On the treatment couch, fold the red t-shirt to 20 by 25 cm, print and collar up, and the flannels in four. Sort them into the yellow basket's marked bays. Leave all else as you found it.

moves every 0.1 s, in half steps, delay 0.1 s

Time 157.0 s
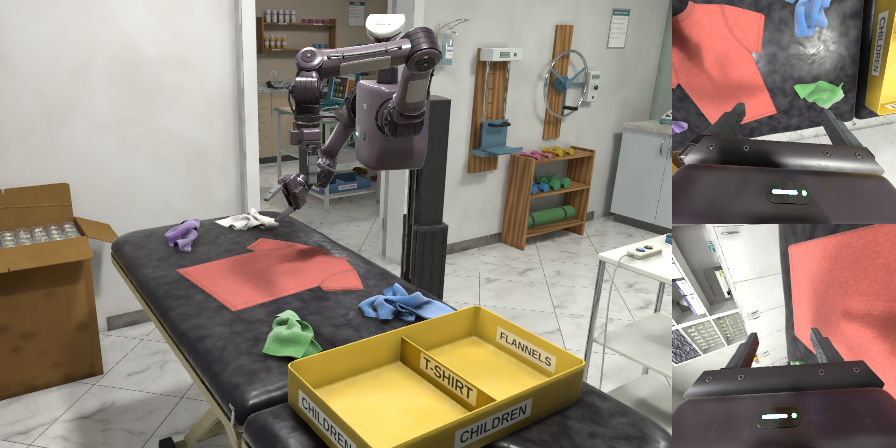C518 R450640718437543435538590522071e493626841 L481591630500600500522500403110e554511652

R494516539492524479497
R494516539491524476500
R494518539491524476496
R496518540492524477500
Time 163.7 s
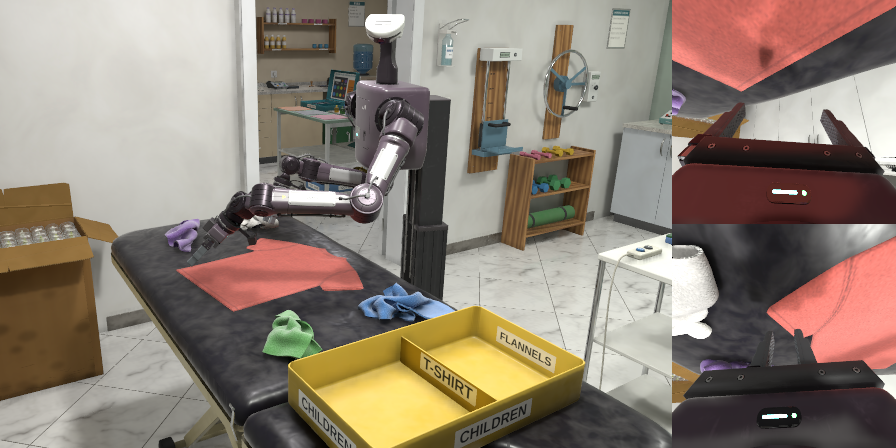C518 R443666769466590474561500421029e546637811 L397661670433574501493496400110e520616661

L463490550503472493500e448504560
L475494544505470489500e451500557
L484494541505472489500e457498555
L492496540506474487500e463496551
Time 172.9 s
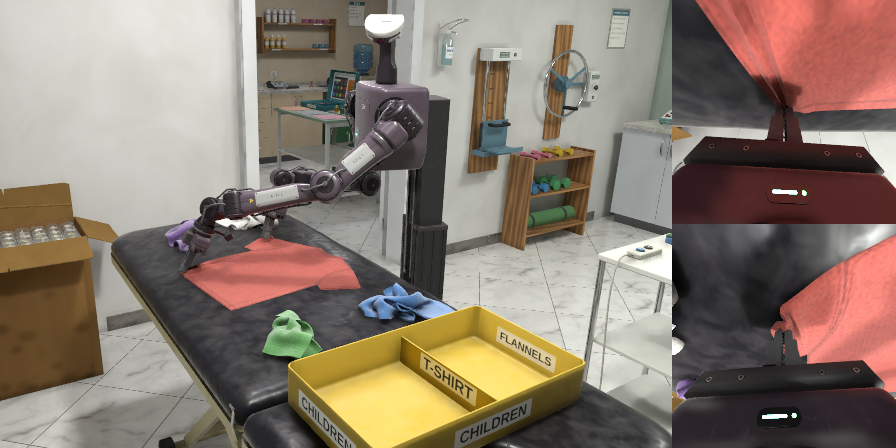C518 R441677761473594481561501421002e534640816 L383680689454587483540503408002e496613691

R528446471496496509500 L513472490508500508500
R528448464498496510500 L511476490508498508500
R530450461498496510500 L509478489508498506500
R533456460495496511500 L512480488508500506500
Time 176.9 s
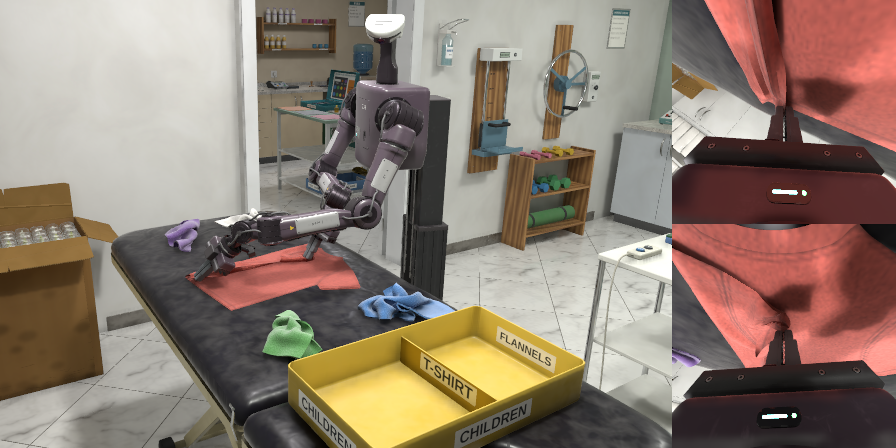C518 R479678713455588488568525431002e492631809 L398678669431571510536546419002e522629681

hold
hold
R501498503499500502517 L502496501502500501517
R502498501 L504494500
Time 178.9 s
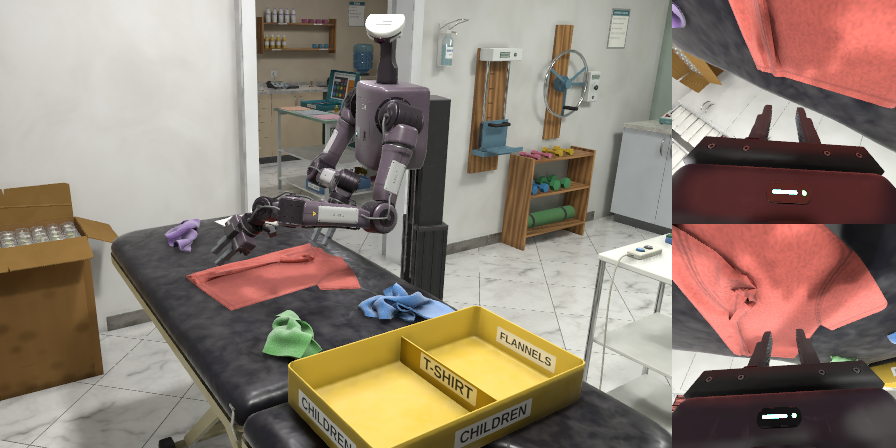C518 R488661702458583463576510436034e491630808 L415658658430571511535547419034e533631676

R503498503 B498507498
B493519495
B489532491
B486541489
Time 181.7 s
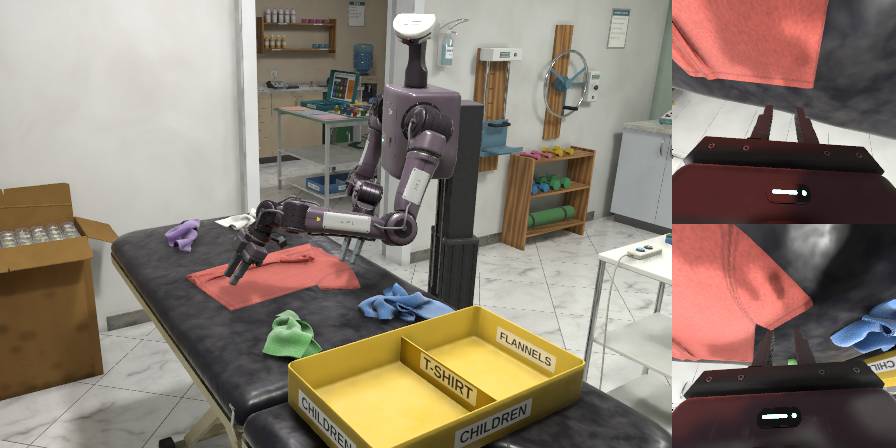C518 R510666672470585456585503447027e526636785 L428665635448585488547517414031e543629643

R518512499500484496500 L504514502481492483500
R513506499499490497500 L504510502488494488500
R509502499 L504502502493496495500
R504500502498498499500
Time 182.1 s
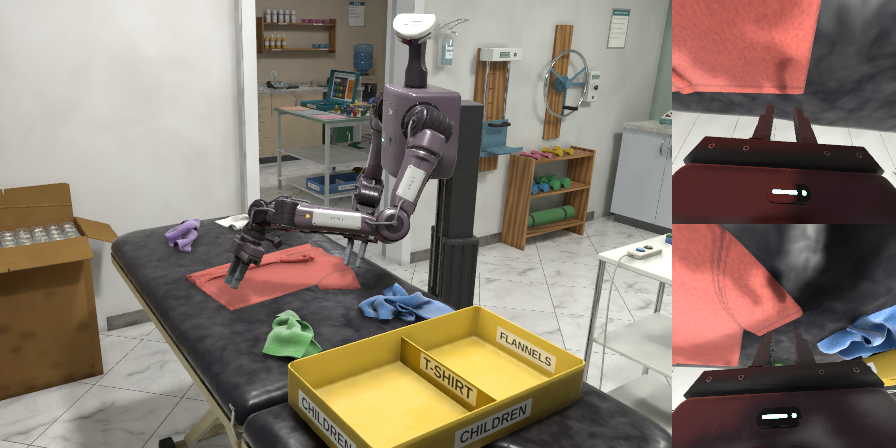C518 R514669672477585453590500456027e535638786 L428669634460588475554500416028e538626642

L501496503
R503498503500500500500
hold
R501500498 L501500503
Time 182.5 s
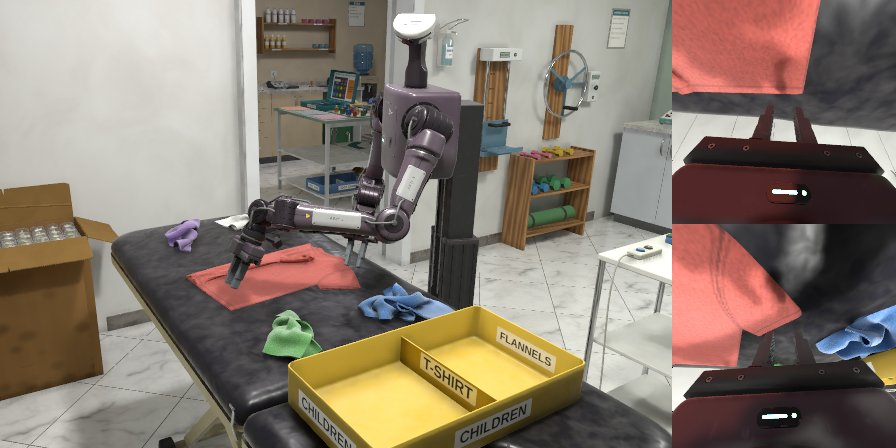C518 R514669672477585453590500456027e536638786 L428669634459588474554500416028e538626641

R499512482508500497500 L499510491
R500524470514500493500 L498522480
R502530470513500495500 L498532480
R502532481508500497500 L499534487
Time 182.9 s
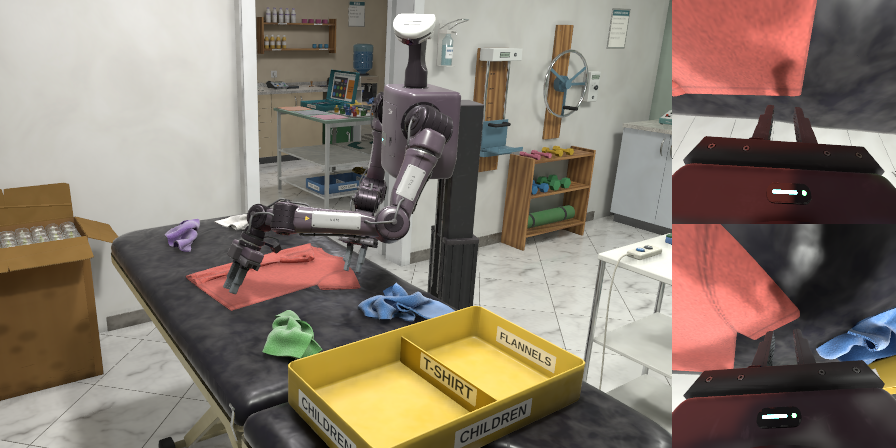C518 R514673667480589459590500456027e537638780 L428672632459588474554500416028e538625640

R500536496 L501536498
R501538503 L501536503
R502524505500500500500 L503522503
R501506503
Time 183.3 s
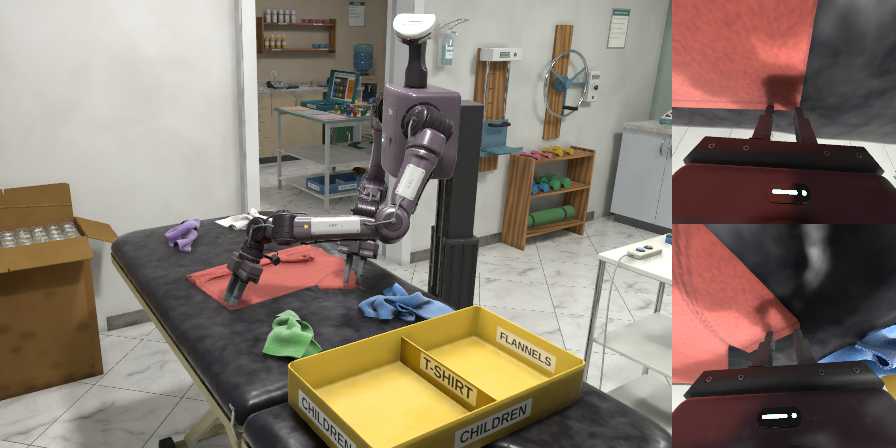C518 R513681665481590461590500456027e538638776 L427681630460588474554500416028e538625639

hold
hold
hold
R501500503 L501500503
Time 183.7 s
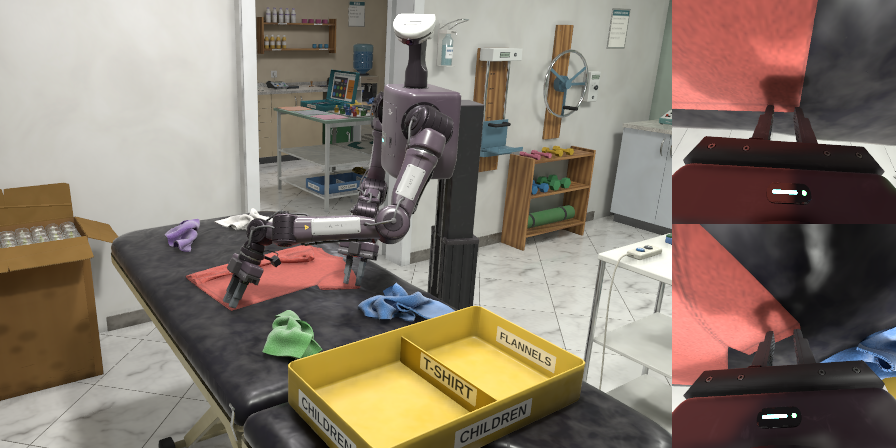C518 R513681665481590461590500456027e538638776 L428681630459588474554500416028e538625639

R501504503 L501502503
hold
R504504502500500500497 L502500501
L502502501
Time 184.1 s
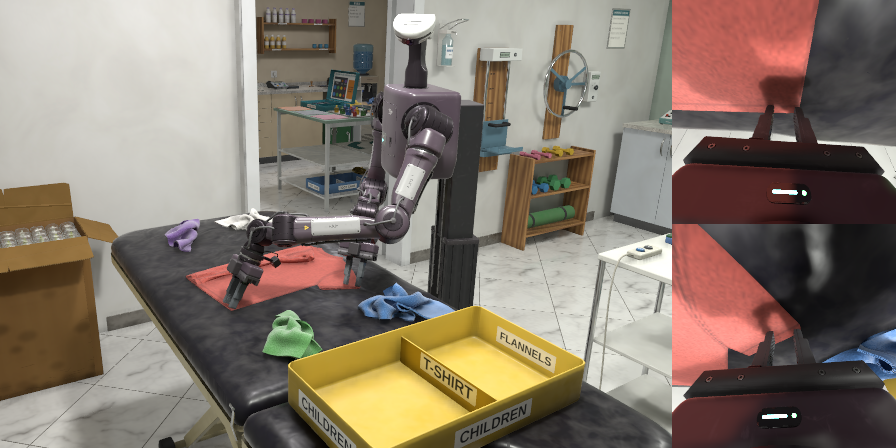C518 R513682665481590461590500456027e538638776 L427681630459588474554500416028e538625639

R501502503
R501504503500500500509
L502502501
hold
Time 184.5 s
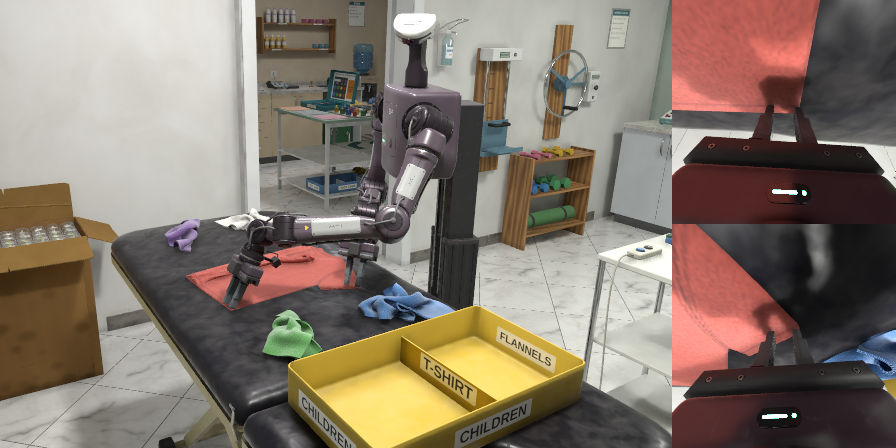C518 R513682665481590461590500456024e538638776 L427682630459588474554500416028e538624639

hold
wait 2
R501504503500500500495 L501502503501500498495
hold
R501506503
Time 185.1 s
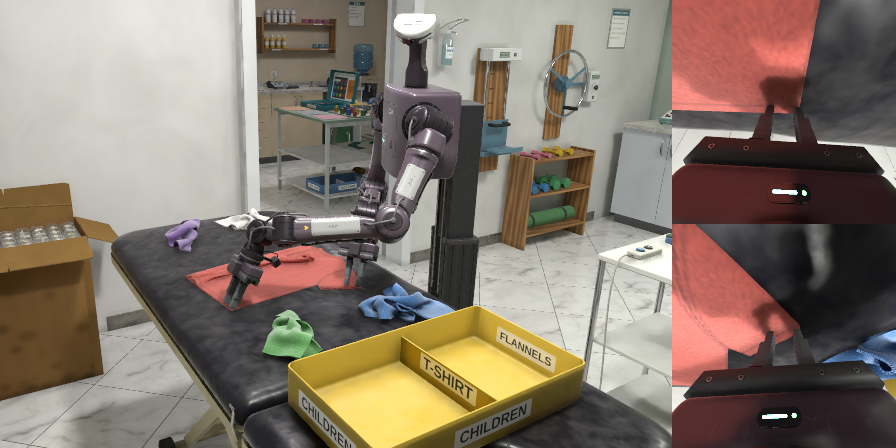C518 R513682665481590461590500456026e538638776 L427682630460588475554501416028e538624639

hold
hold
L504502502498500499497
hold
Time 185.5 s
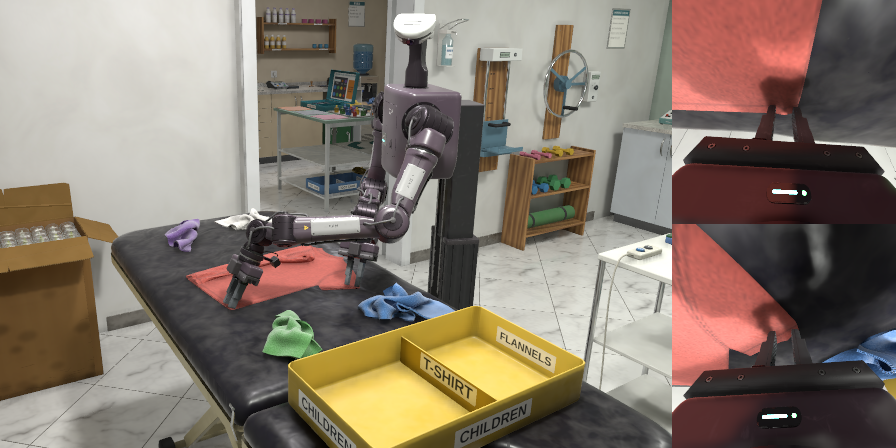C518 R513682665481590460590500456021e538638776 L427682630460588475554500416020e538624639

hold
R499506502503500499495 L501504503500502500497
R497506503 L500504504
R496506505500500500490 L500502504500500500494
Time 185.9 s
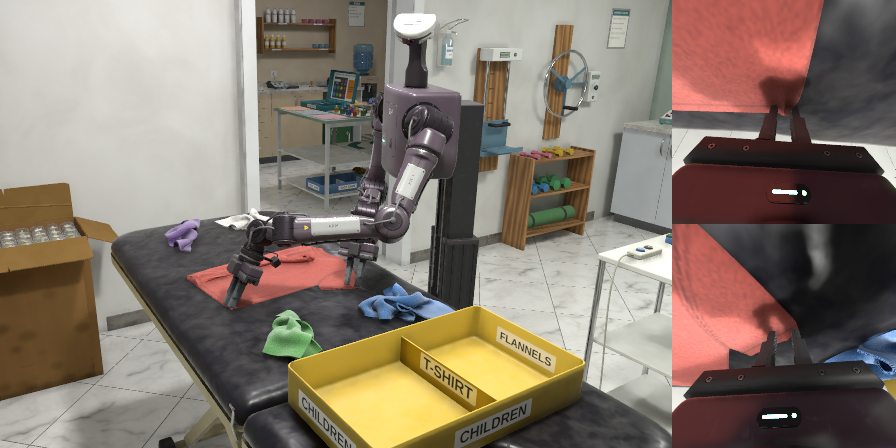C518 R513682665481590461590500456021e538638776 L427682631459588475553500415017e538624639

R495504507 L499504506
R492506508500500500490 L499504508499500497497
R493506506 L499504508
R495506507 L499504508500500500495
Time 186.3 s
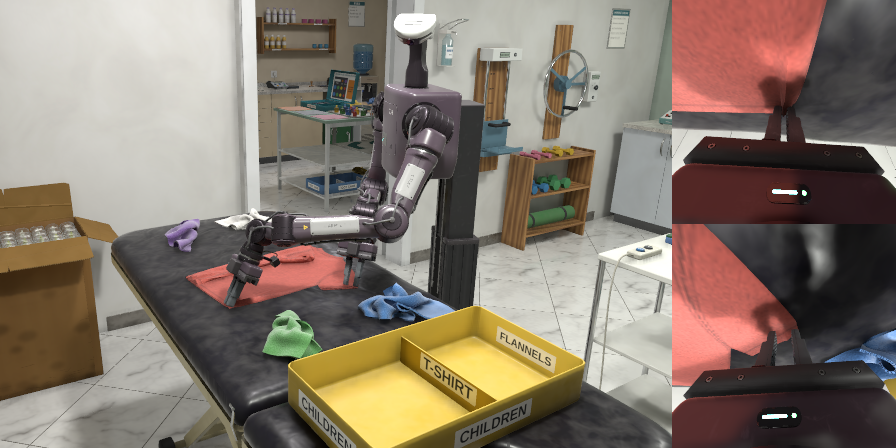C518 R512682666481590460590500456021e538638776 L427682631460588474554500416007e537624639

R495504507502500501491 L499504508
R495506507502500501495 L499504508
R493506506 L498504510
R495504507500502500495 L499506508
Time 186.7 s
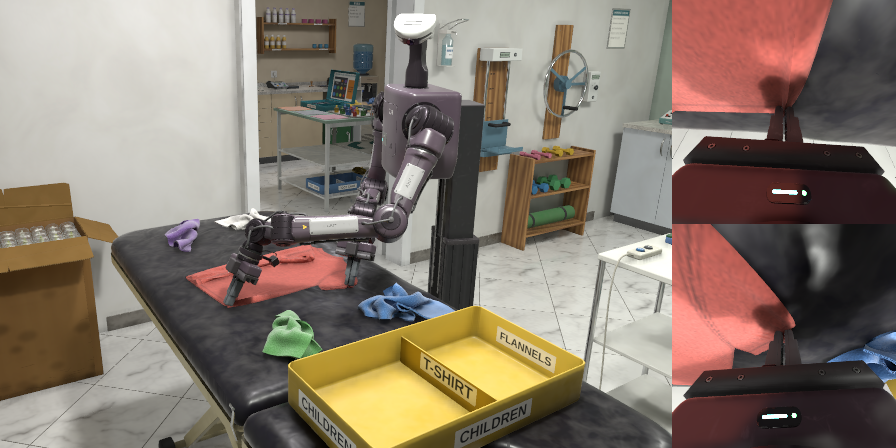C518 R511682666481590461590500457003e538638777 L426682632459588474554500416002e537624640

hold
hold
hold
Re494498498
Re480496500
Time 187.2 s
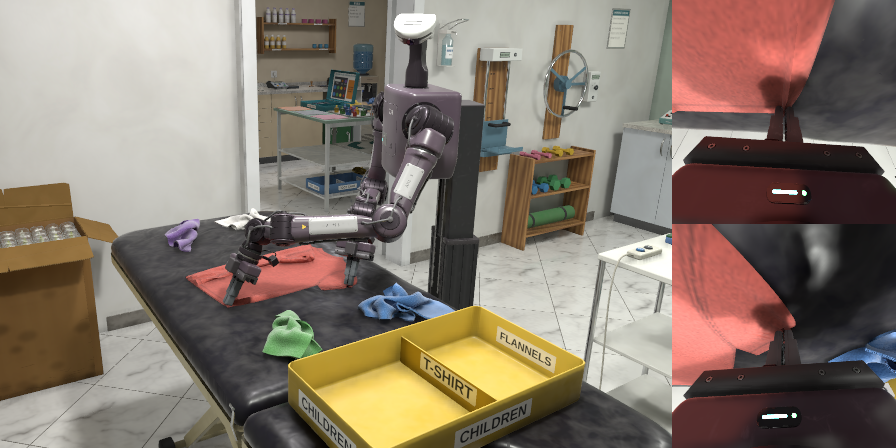C518 R511682666480590460590500456002e538638777 L426682633459588474554500416002e536624640

Re468494499
Re463492499
Re462490497
Re461490494
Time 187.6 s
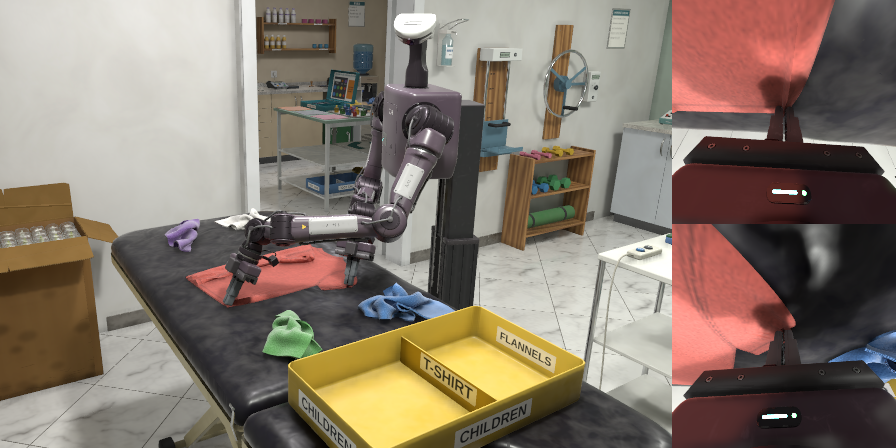C518 R511682666480590461590500456002e532637778 L426682633459588474554500416002e536624640

R498500506501500498500e468490497 L502502505
R495486511496502498500e489496506 L499496506499502497500
R491468516492506499500e504502517 L499488508496502498500
R491450522488510497500e513506525 L497478512494502498500
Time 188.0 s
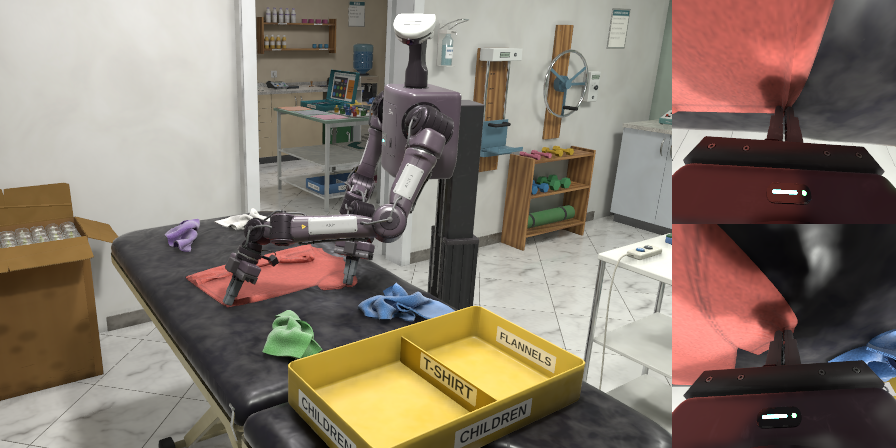C518 R510681667481590460589499455002e526635778 L425681633460588474553500415002e536624640

R486442527486512498500 L494470513494502498500
R483444530486512498500 L492468514494502498500
R478448532486512498500 L492472514494502498500
R475450533485512496500 L492476514493502497500
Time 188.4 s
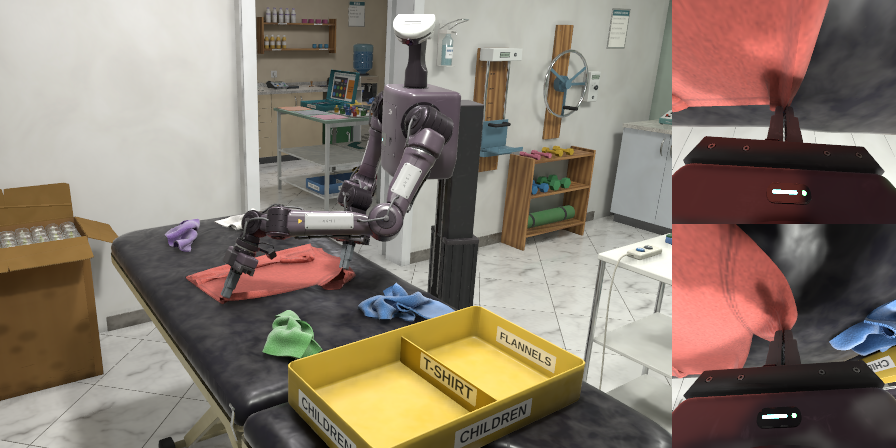C518 R507669673479586453585493448002e529637785 L424676635461587471552495415002e534623641

R473452536484514497500 L490478518493502497500
R472456540484514497500 L489480519494502498500
R468462543484514497500 L489482519494502498500
R468470545482514497500 L487482520493502497500
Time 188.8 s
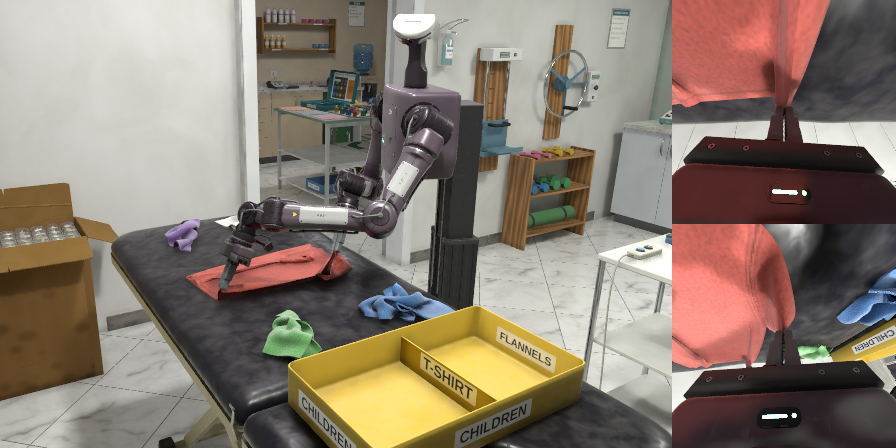C518 R500659680476580445580484442002e536638793 L421672639462587468550490414002e530622642

R466476549482514497500 L487486520493502497500
R463480551482514497500 L484488522493502497500
R463488551486512496500e516494533 L486492522493502497500
R463498551492510494500e502494520 L486496522493504497500
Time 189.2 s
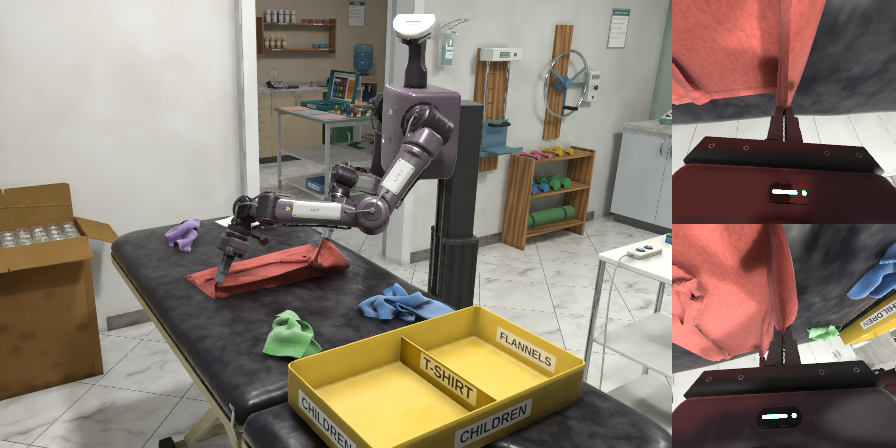C518 R492653691472573437572473436002e545638800 L418669643464586464549484414002e525619644

R461506551495506491500e499500502 L485500524494504498500
R463514550498504488500e494502489 L486502522494502498500
R467520547501504487500 L487504520493502497500
R468526545499504487500 L487506520493502497500
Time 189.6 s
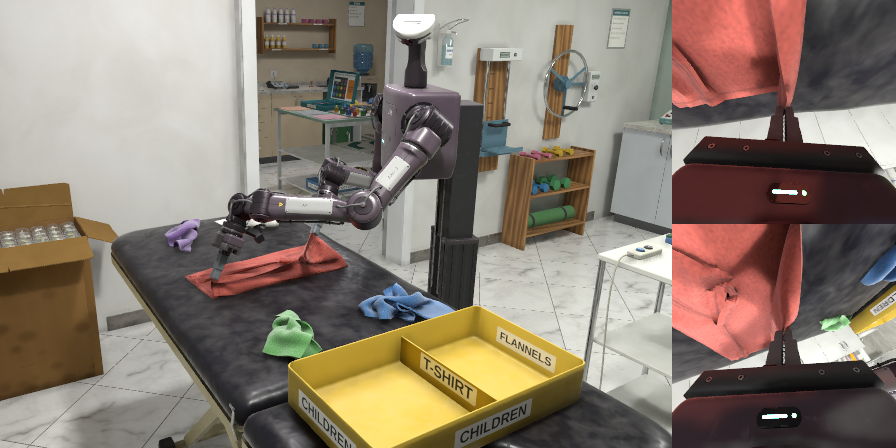C518 R484654702473572436567466434002e545637803 L414669648465585461546479414002e520617647

R468532543499502487500 L489510519493504497500
R469538541500502489500 L488512517494504498500
R473542538500504489500 L490516518494502498500
R474546535498504488500 L492516514493502497500
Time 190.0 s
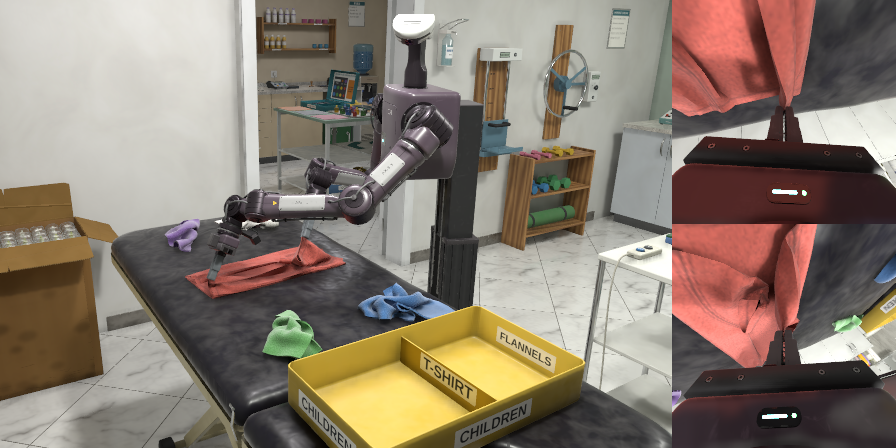C518 R476661711479574436562460433002e543637805 L411672652467584457544473414002e515614651

R478548530498504490500 L493516512492502499500
R482546527499504491500 L495516511494502498500
R487542520501502494500 L496514509496502498500
R489532515501502494500 L498510506496502498500
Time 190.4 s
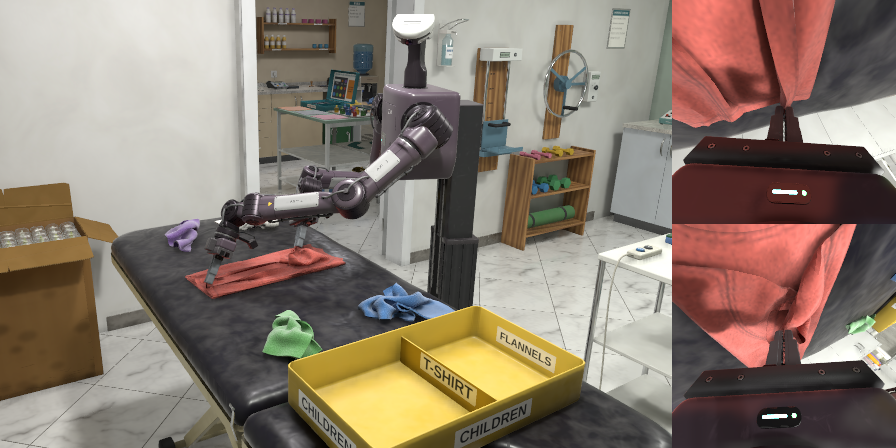C518 R471672718483575436557454431002e542636807 L409676655468582453542468415002e511611655

R494522508500502496500 L500508504
R498510504
hold
hold
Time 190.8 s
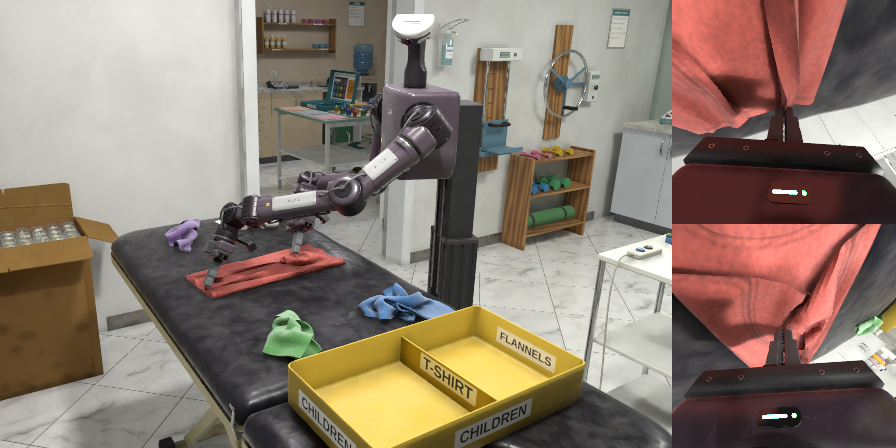C518 R469677720485575436554452431002e541636807 L408678656468582452541466415002e510610658

hold
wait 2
R503500497 L505498498
hold
hold
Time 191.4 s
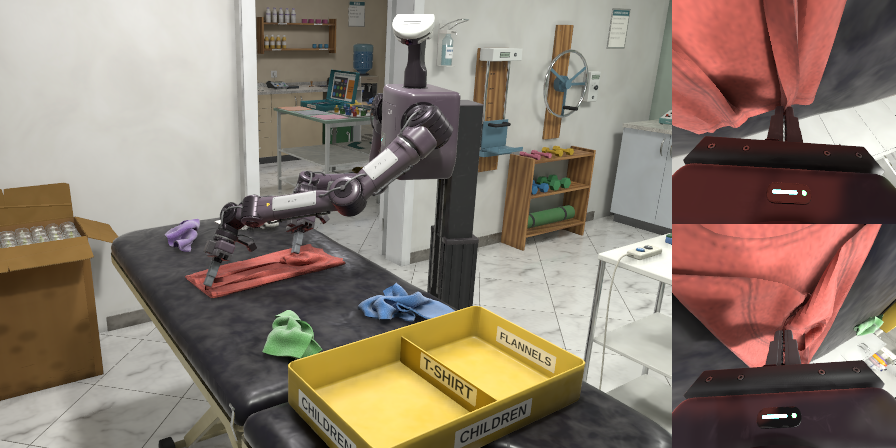C518 R469677720485575436554452431002e541636807 L408678655468582452541466415002e510610657

L503498499
hold
hold
hold
R498500510
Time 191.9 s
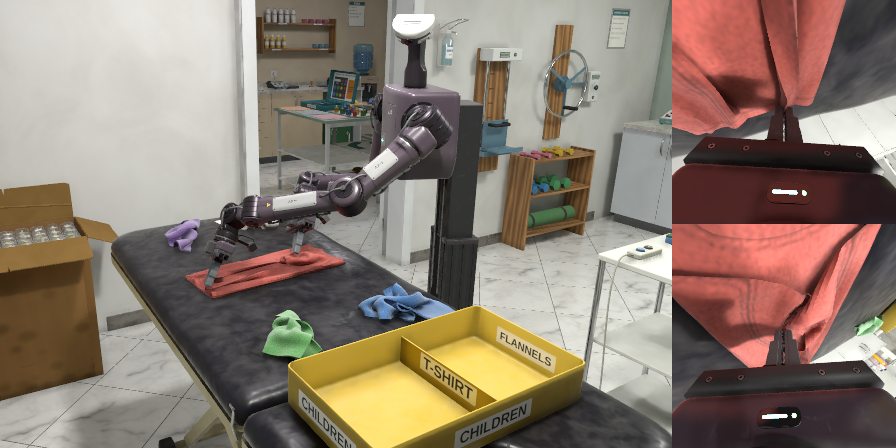C518 R469677720485575436554452431002e541636807 L408678655468582452541466415002e510610657

R496500520
R493502525
R494502524497500501500
R496500514
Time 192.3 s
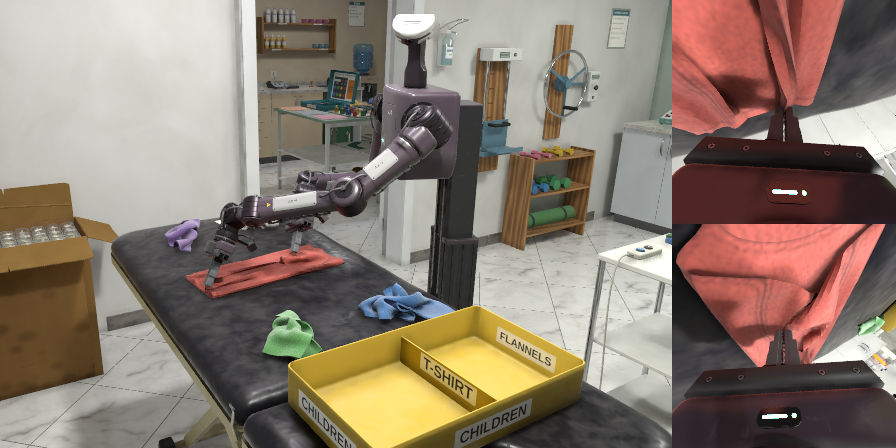C518 R468678724485575436555452431002e541635809 L408678655468582452541466415002e510610657

R500498504
hold
hold
hold
R502498501501502498515 L502496501499500502515
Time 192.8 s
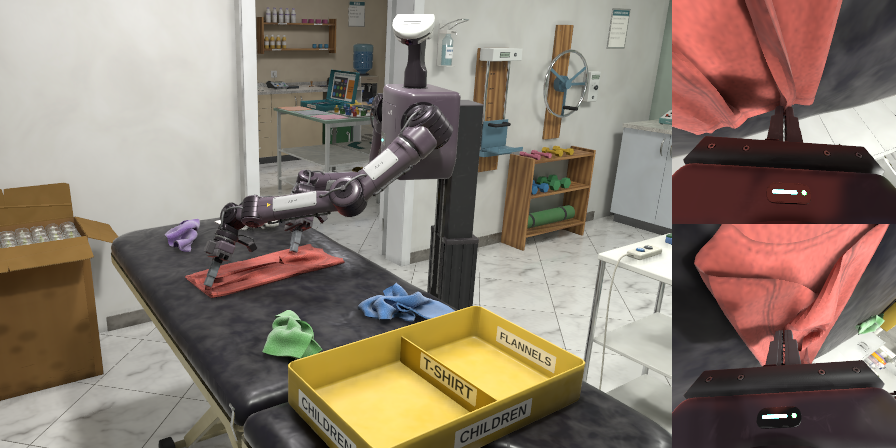C518 R467678725484574435555452432002e541635810 L408678655468582452541466415002e510610657

R498496504503502499532 L500492504499500502532
R494484513 L496482515
R490474524 L491470527
R487468529 L492462534
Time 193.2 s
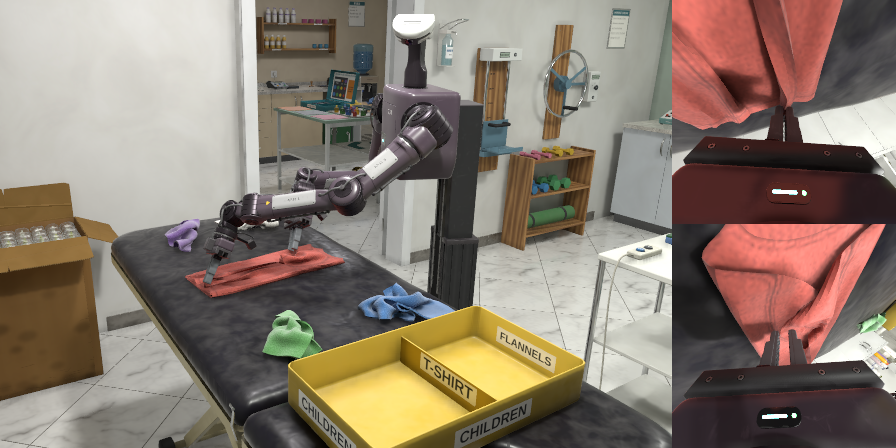C518 R466676727484575436554452431020e540634811 L407676657467581452542466415003e510610658

R490468528e478488521 L497460533
R493468521499500502500e476482531 L506460522502500501500
R497470518503500503500e477476538 L516460513506500502500
R500470515508500508500e482476538 L524462510512500503500
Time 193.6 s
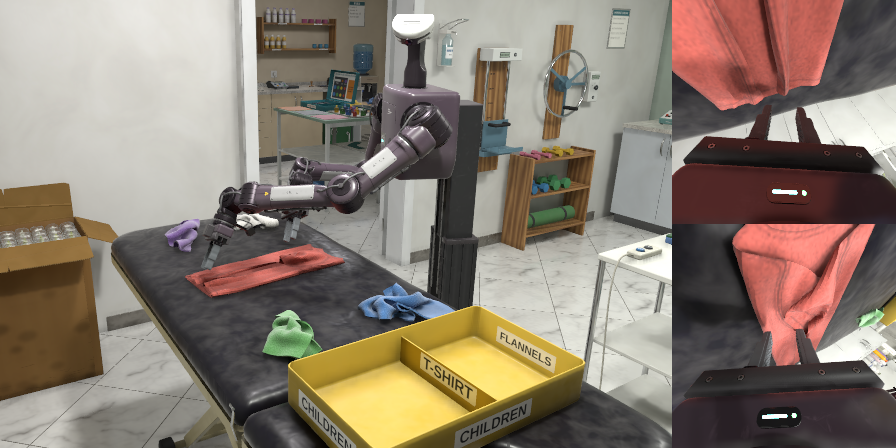C518 R463669733483575436554453430034e537632816 L407667664467582453541467415034e509609659

R504472515510502513500e492482529 L528462512517498505500
R507476514510502513500 L530466515520498504500
R508480512512502514500 L531470518522498505500
R507482509512502514500 L526476516519498506500
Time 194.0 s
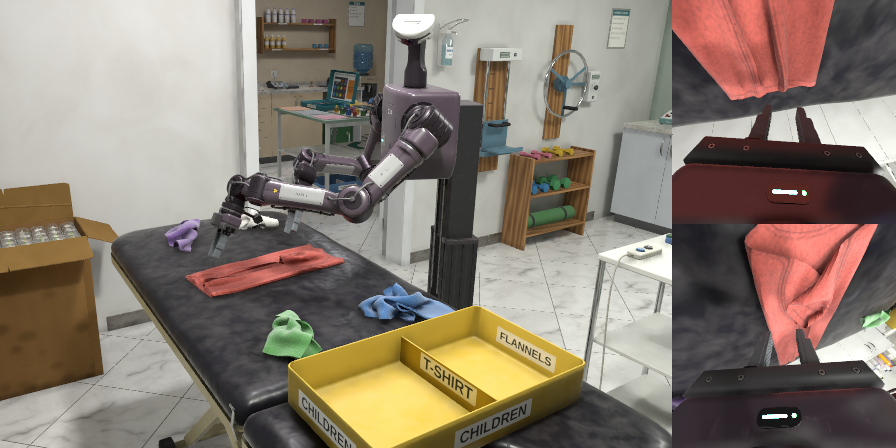C518 R464663736476578442557463427034e536628823 L412659667464586464543481412034e515615656

R507488505509500510500 L522482509515498504500
R506494502504500506500 L513490506
hold
hold
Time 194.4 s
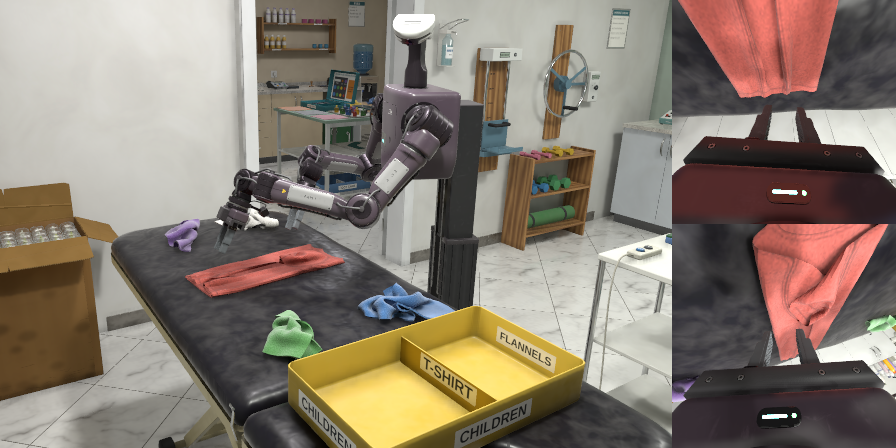C518 R465661738471579446559471425034e537627825 L416656669462588471544490411034e521621657

R500498500
R503498497
R511500485502500501500
R519500467506500502500
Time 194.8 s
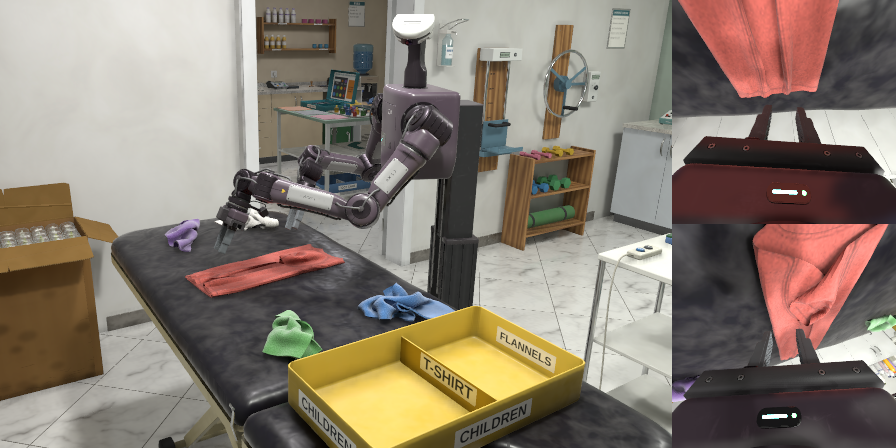C518 R465661737471579446559471425034e538627825 L416656669463588471544490411034e520621657

R525500452507502503500
R531502444509502504503
R532504442511502505500
R529506443512502503500
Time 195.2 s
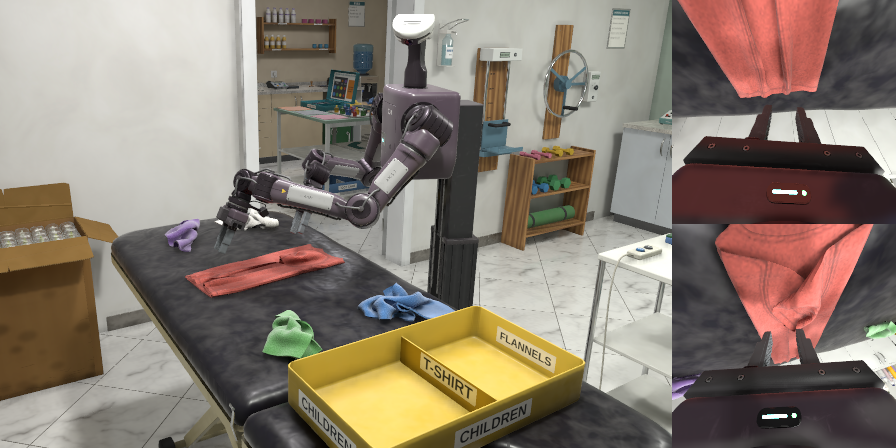C518 R470662727468582452559477422034e536630819 L416656669463588471544490411034e520621657

R526508446514504504500
R522512449514504502503
R519526451517506496500
R511538455517508490500
